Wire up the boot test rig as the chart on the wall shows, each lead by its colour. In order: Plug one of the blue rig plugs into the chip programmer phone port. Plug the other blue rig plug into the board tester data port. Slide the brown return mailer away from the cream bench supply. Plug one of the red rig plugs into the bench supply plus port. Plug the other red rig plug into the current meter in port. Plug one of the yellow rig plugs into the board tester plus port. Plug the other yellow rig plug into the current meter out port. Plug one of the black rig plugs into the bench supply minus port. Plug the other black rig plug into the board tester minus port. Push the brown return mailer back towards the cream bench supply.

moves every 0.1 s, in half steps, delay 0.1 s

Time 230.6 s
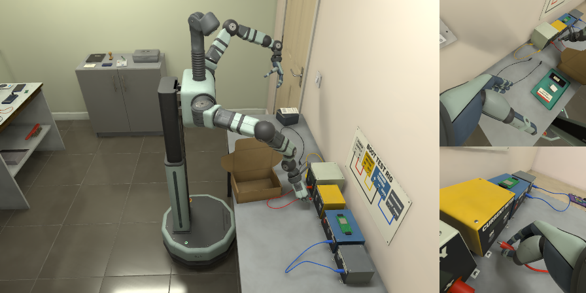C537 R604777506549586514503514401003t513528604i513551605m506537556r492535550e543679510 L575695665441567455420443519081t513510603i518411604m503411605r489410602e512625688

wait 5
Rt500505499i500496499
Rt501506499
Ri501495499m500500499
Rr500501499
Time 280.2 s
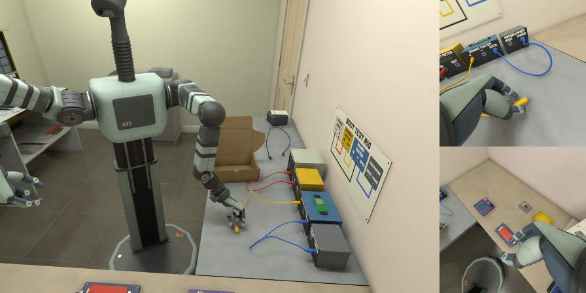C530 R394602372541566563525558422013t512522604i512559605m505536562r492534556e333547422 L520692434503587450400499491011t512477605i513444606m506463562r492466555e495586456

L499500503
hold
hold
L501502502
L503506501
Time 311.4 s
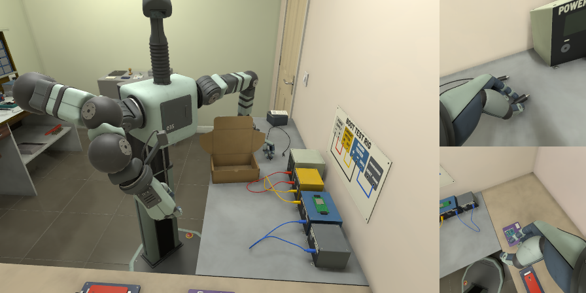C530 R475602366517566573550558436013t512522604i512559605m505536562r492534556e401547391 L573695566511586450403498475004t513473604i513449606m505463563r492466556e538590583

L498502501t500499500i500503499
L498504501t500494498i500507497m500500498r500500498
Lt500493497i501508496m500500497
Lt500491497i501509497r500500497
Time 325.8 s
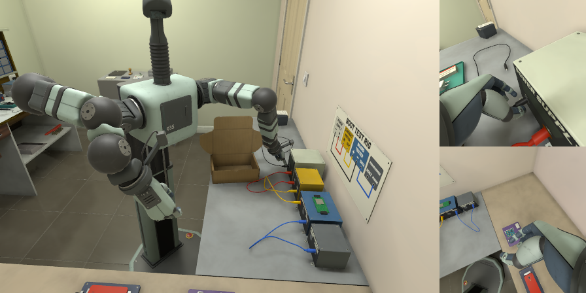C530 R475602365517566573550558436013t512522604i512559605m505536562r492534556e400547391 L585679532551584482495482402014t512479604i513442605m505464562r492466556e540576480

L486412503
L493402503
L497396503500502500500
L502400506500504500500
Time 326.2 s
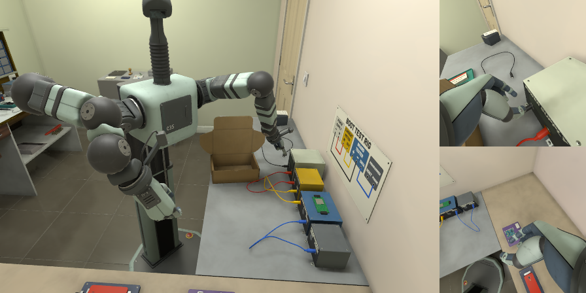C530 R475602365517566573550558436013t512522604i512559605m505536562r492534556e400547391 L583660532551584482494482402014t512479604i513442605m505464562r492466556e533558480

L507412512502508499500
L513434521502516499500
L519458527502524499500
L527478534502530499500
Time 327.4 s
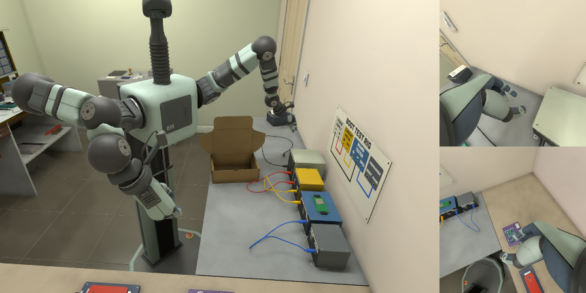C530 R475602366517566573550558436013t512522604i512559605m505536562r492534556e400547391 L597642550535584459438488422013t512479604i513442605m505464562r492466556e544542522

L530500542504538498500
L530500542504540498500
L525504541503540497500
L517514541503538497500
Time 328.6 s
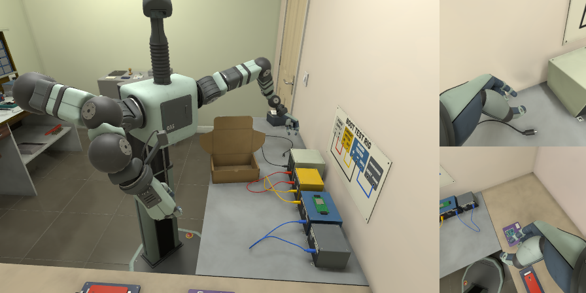C530 R475602366517566573550558436013t512522604i512559605m505536562r492534556e400547391 L601664575499586449400495495013t512479604i513442605m505464562r492466556e547578572

L483566539501534497500
L485564536502530495500
L487556531502520495500
L490548519501512497500
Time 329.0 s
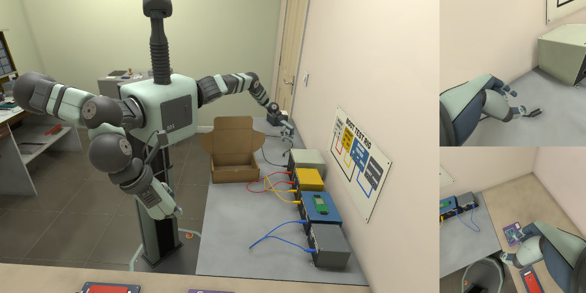C530 R475602366517566573550558436013t512522604i512559605m505536562r492534556e400547391 L597678583489586451402498518013t512479604i513442605m505464562r492466556e534598585

L494540507500508500500
L497526499
L497516499
hold
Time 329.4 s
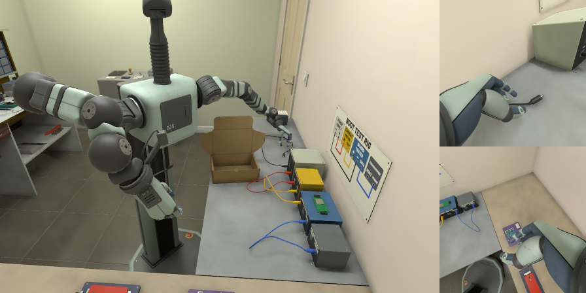C530 R475602366517566573550558436013t512522604i512559605m505536562r492534556e401547391 L597686584487586451403498523013t512479604i513442605m505464562r492466556e531606586

hold
hold
hold
hold
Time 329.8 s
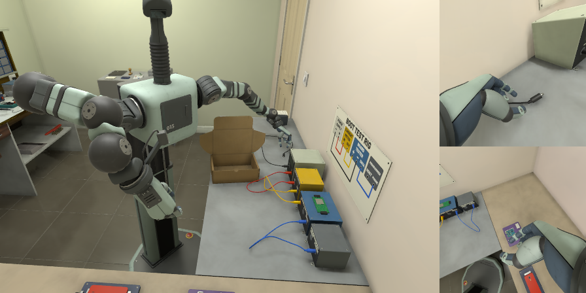C530 R475602366517566573550558436013t512522604i512559605m505536562r492534556e400547391 L596687584487586451403498523013t512479604i513442605m505464562r492466556e531606586

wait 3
L497496499
hold
hold
L496498500
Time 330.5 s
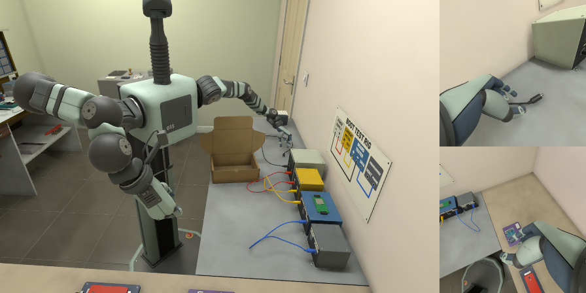C530 R475602366517566573550558436013t512522604i512559605m505536562r492534556e401547391 L596686584487586451403498523013t512479604i513442605m505464562r492466556e531605586

hold
L496500495
L495504489t500496499i500504499m500500499r500500499
L493510477t500499500i500501500m500500501r499500500
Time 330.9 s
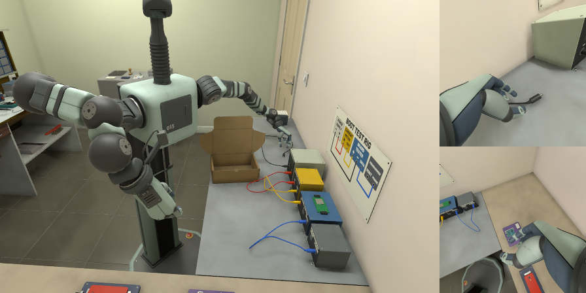C530 R475602366517566573550558436013t512522604i512559605m505536562r492534556e401547391 L596687583487586451403498523013t512478604i513443605m505464562r492466555e531605586

L491514467502500499500t500499500i500501500r499500500
L490516465t501496499i501504499m500500499r500500499
L491516471t500500501i500501500m500499500r501500500
L494512481t500499500i500501500
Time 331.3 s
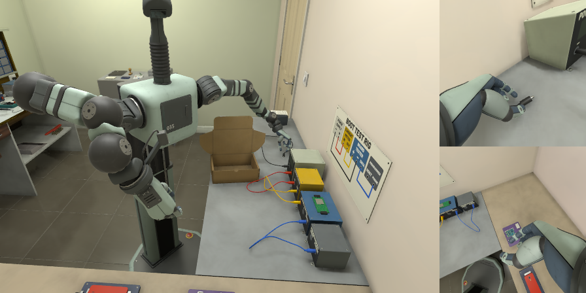C530 R475602366517566573550558436013t512522604i512559605m505536562r492534556e401547391 L595691576487587452403498523008t513475604i513446604m506464562r491466555e533602585

L495508489t500503501i499497501m500500501r500500501
L496504495t500499500i499499500
Lt500501500
hold
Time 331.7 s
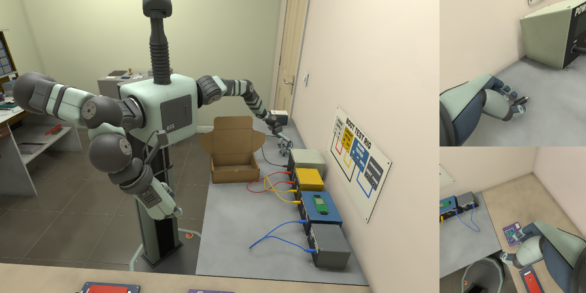C530 R475602366517566573550558436013t512522604i512559605m505536562r492534556e400547391 L594692575487587452403498523011t513477604i512444605m506464563r491466556e533602585

hold
L497500499
L499502498
L500506500
L500508500
L498508501
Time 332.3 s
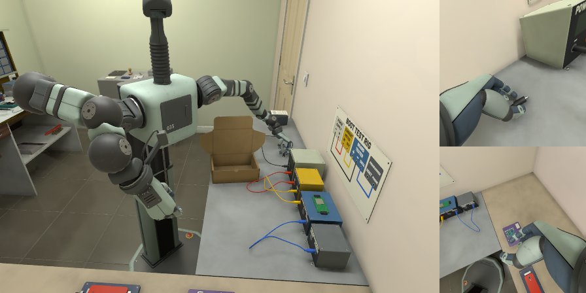C530 R475602366517566573550558436013t512522604i512559605m505536562r492534556e400547391 L595693574487587452403498523011t513477604i512444605m506464563r491466556e533604585

L497508499
L498508501
L498506501
L496498500t500498500
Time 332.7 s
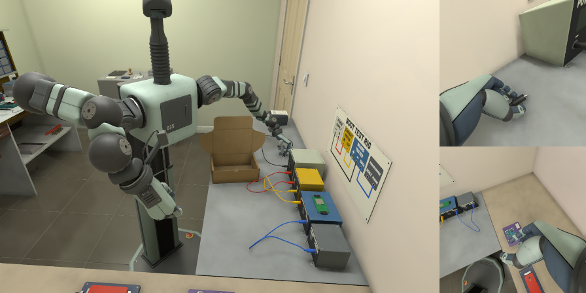C530 R475602366517566573550558436013t512522604i512559605m505536562r492534556e400547391 L595695574487587452403498523011t513478604i513445605m506464563r491466556e532606585

Lt500494499i501504499m500500498r500500498
L498498501t500492499i501506499m500500497
Li501506499r500500497
Lt500496499m500500497
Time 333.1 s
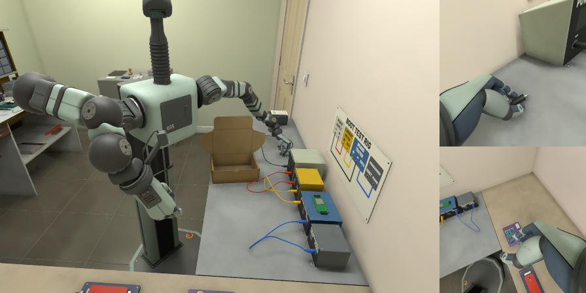C530 R475602366517566573550558436013t512522604i512559605m505536562r492534556e401547391 L595695574487587452403498523004t513472603i513448604m506464560r491466554e532605585

Lt500496499i500504499m500500497r500500498
L498498501t500499500i500501500r500500498
L498502501m500500498r500500498
L497504499r500499498
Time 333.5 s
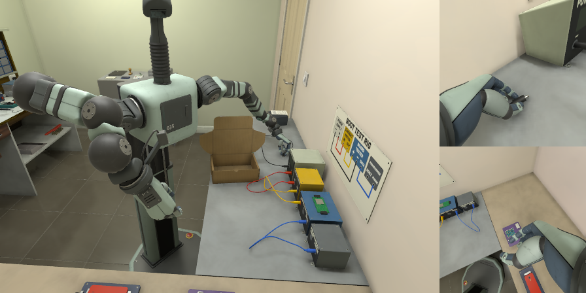C530 R475602366517566573550558436013t512522604i512559605m505536562r492534556e400547391 L595695574487587452403498523003t513472604i513449604m506463557r491466551e532605585

L497506499r500499499
L497508499
Lt499498500i500502500
L496506500t499497499i500503499
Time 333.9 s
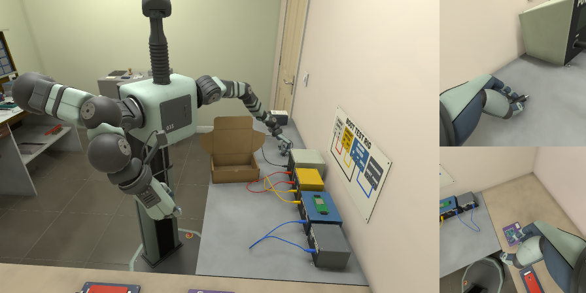C530 R475602366517566573550558436013t512522604i512559605m505536562r492534556e401547391 L595695574487587452403498523003t514472604i513449604m506463556r491465550e532606585

Lt499496499i500504499r500500499
Lt499495499i500505499m500499499
Lm500499498r500499498
Li501504499
L498498501t499492498i501507498m500500498
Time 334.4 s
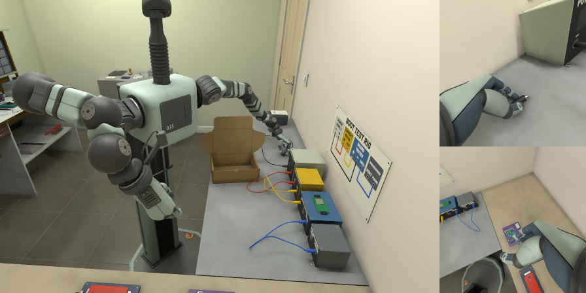C530 R475602366517566573550558436013t512522604i512559605m505536562r492534556e401547391 L595695574487587452403498523003t514472604i513450605m506463555r491465549e532606585

L497496499t500489497i502509497
L495490498r500500499
L493472499500498500500t501493498i501507498
L491452495t500497499i500504499
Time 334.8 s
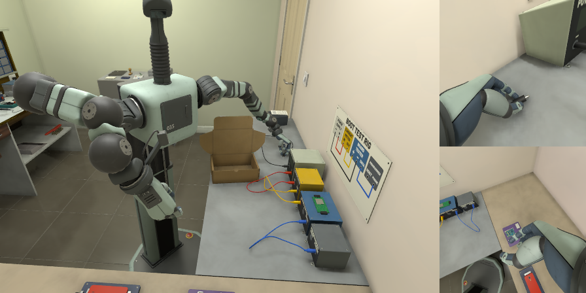C530 R475602366517566573550558436013t512522604i512559605m505536562r492534556e401547391 L594694574487587452403498523001t513470604i514450605m506463553r491464548e533602585

L488434487500496504500m500500501r500500501
L485420480499492507500
L484410472500486511500t500495499
L484402466501482513500t501494498i501506498
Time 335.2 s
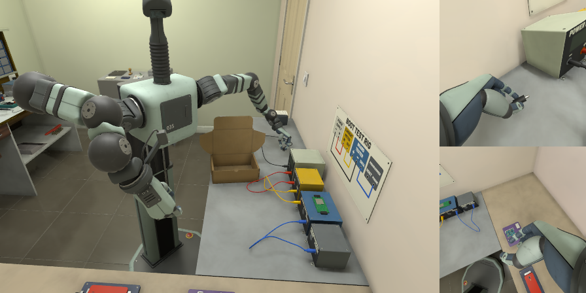C530 R475602366517567573550558436013t512522604i512559605m505536562r492534556e401547391 L592680572486586452402495518002t513471604i513449605m506463554r491464548e544584576

L483396464501480513500t501493498i501507498e541394414
L482400462499478513500t501492497i501509497m500500499r500500499
L482410456500476515500t501491497i501510497
L482428445498474516500t501490496i502511496
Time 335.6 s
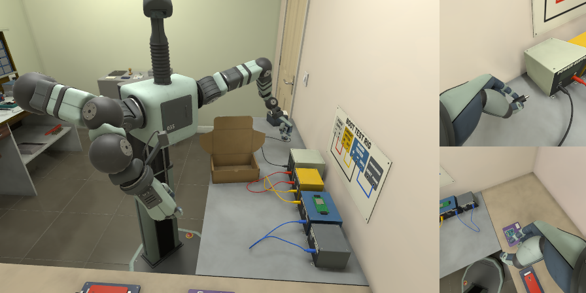C530 R475602366517566573550558436013t512522604i512559605m505536562r492534556e400547391 L589659564486585450401485502001t513470604i513450605m506463554r491464548e551563558

L485446431498472516500t501492497i502509497m500499499
L485464420499470518500t501496499i501505499
L484474412497468519500t500497499i500503499m500500501
L482482408496468517500r500500501
